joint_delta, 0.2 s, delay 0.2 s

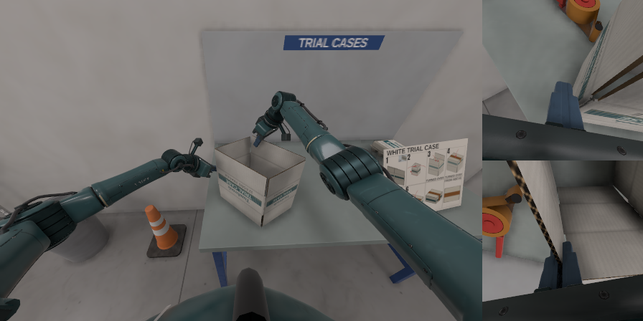R joints 78 -4 -33 27 46 -80 -32, 695 -40 248, 26 34 -90, -77 63 2, 3. L joints 57 38 -66 81 -114 38 -2, 636 137 152, 59 -48 -65, -64 -77 -1, 0. Torso joints 447. Base. Camera 116 3 607, 79 3 -62, 4 -100 0

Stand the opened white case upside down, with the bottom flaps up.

R504496498488498503497498 L469486499600353535656500 B500500500
